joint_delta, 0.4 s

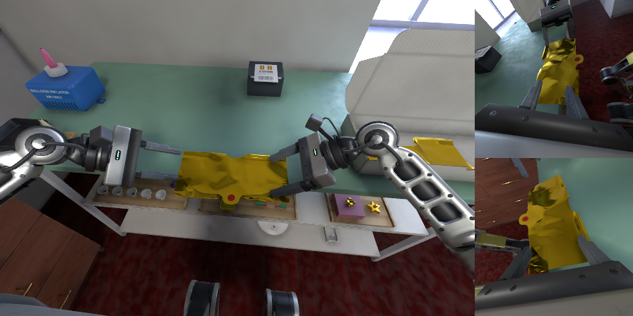R joints 27 36 -34 109 -97 74 -49, 394 -55 16, 0 77 -64, 100 1 0, 91. L joints -7 59 -4 124 -78 53 -88, 367 175 59, 29 -82 -49, -86 0 -51, 45. Torso joints 316. Base. Camera 116 8 404, 63 7 -77, 10 -99 0

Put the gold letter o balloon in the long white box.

R500500500499499500500500 L308425629545508440265508
